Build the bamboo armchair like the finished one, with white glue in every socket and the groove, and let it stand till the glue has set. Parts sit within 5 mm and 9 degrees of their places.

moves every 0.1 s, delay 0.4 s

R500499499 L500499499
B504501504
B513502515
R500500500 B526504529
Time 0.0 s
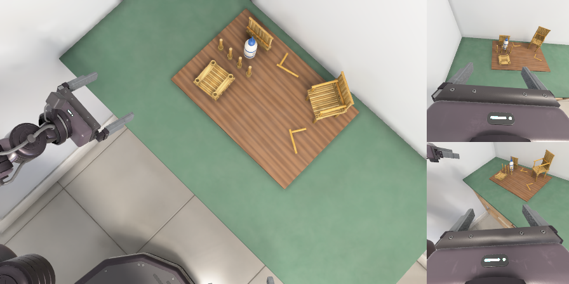C579 R514765231485550585599512510110e548768113 L448766327565549558567498426110e341761258

B537506541
L502502503 B545508550
B549509556
R499500500 B549509556
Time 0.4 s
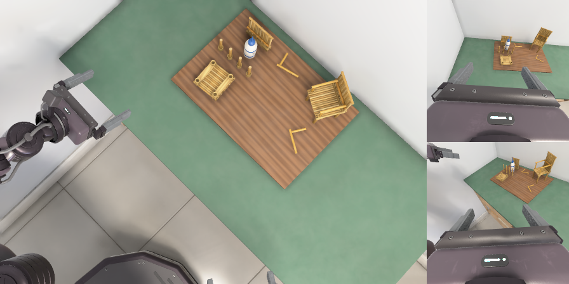C579 R514764237482550585598511515110e555768123 L444765331563549561570499429110e341760258

B546508552
B539507545
B529506534
B517503520
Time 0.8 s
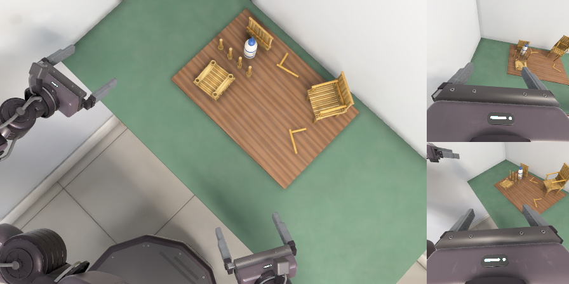C579 R518765268468551580594512531110e575768160 L433766349552549570581498441110e342760259

hold
hold
hold
hold
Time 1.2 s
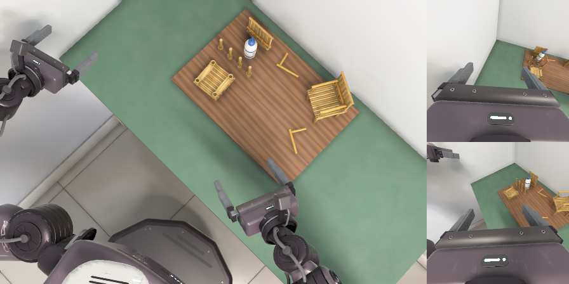C579 R516765288459551576591512541110e585768186 L423767359544549575587498450110e343761258

hold
hold
hold
hold
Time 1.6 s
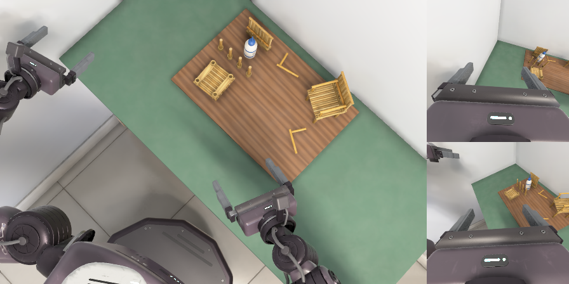C579 R515765286460550576591511541110e585768185 L423766357544549575587499450110e343761258

hold
hold
R512504502500502499500 L513504499499501500460
R525509505499504498500 L527509499499502501460
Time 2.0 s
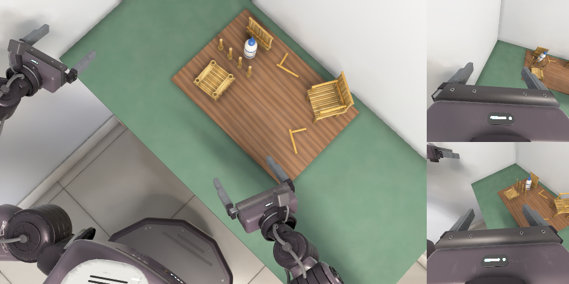C579 R516765287459550576591512541110e585768186 L423766358544549575587498450110e343761258

R538513508498506497500 L542513499498504502460
R547516510498508497500 L552516498498505502500
R550518511498509497500 L556519498498505502460
R548517509497508496500 L557519498498505502460
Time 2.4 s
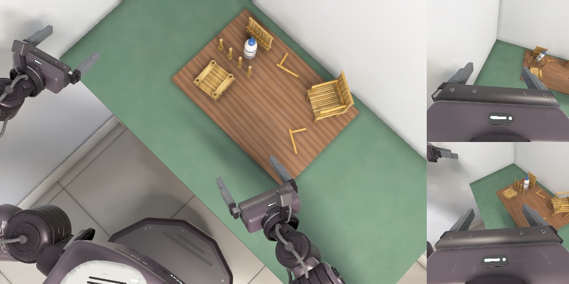C579 R521767288463552577592510538110e584768183 L429768358545550574586498449110e343759263

R537513507498506497500 L556518498497505502460
R527509505499505498500 L556519498497505502460
R524508504499505498500 L556519498498505502500
R526509505498505498500 L556519497498505503500e547496551
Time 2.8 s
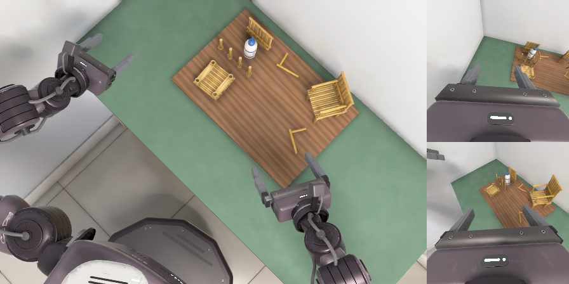C579 R544775294476557579597506525110e583767176 L456778358549555568581499442055e350752286

R536512507498506498500 L557518497498505503500e551496544
R546516509497508497500 L557518498498505502500e552498538
R549518510497508497500 L555519497497505502500
R545515510497508497500 L552518498498505502500
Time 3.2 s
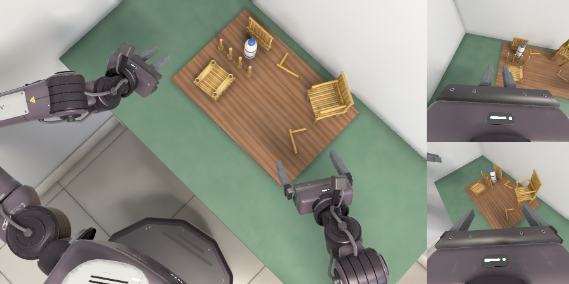C579 R554779296482559579598505519110e583767175 L478786357551559562577500437022e368750310

R535511507498507498500 L541523500499504502500
R522508504498504499500 L528529503
R510503501499502499500 L517536508
L512540511
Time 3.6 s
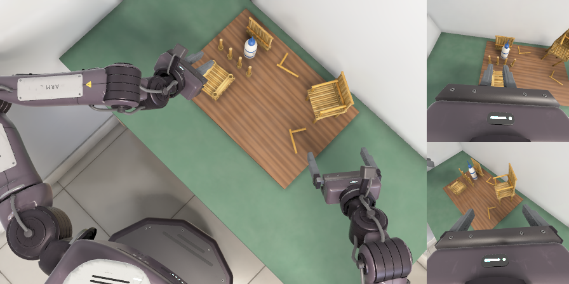C579 R575787301494563577600501507110e583769178 L503794357553563556573500431022e390750324

R499499499 L510533512
L509520512
L505509507
hold
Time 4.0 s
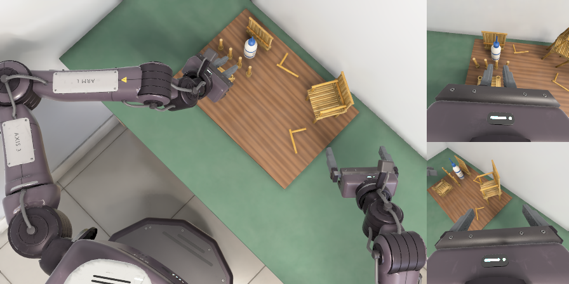C579 R581789302497564577600500503110e583770179 L513810360553564555572501430022e400756327

L498499500
hold
L499499500
hold
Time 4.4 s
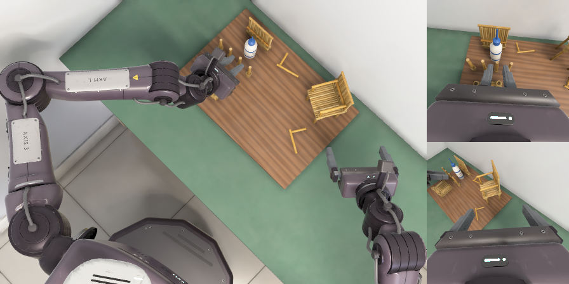C579 R581789302497564577600500503110e583770179 L516816364553564555571501430022e402759327

L499499499
R498498499
hold
hold
hold
